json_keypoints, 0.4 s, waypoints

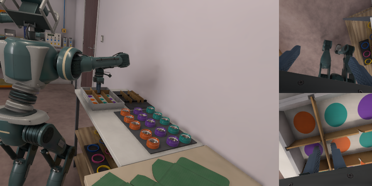R 458 -249 38, 0 -1 -100, -82 -58 0, 25. L 359 211 301, 0 0 -100, 0 -100 0, 110. Base. Camera -888 -662 499, 95 6 -30, 10 -98 15
{"right": {"points": [457.4, -247.9, 157.9, 476.3, -235.7, 37.9, 439.5, -261.6, 37.9]}, "left": {"points": [359.2, 211.0, 421.5, 359.3, 145.9, 301.5, 359.1, 275.9, 301.4]}, "base": [0.0, 0.0, 0.000]}

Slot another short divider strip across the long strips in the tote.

{"right": {"points": [458.0, -250.9, 198.3, 477.1, -239.0, 78.3, 439.7, -263.9, 78.3]}, "left": {"points": [359.3, 211.0, 421.4, 359.3, 145.9, 301.4, 359.2, 275.9, 301.3]}, "base": [0.0, -0.3, -0.001]}
